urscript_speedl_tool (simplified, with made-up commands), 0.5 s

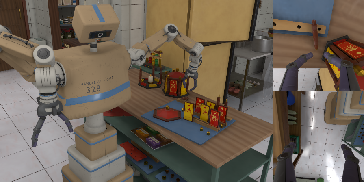R -307 547 873, 0 100 0, 74 0 67, 126, tips 0 -74 146, 0 74 147. L 370 690 1742, -8 97 22, -79 -20 58, 29, tips 0 23 146, 0 -23 146. Base. Camera 790, 0 38 92, 100 -1 0

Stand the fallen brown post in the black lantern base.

right: speedl(in_tool([0.000, -0.001, 0.000, 0.00, 0.00, 0.00]), a=5)
right: rq_move(0)
right: set_thumb([0.000, 0.000, 0.000])
right: set_index([0.000, 0.000, 0.000])
left: speedl(in_tool([0.010, -0.012, 0.061, -0.01, 0.01, 0.00]), a=5)
left: rq_move(196)
left: set_thumb([0.000, 0.000, 0.000])
left: set_index([0.000, 0.000, 0.000])
set_base([0.000, 0.000, 0.000])
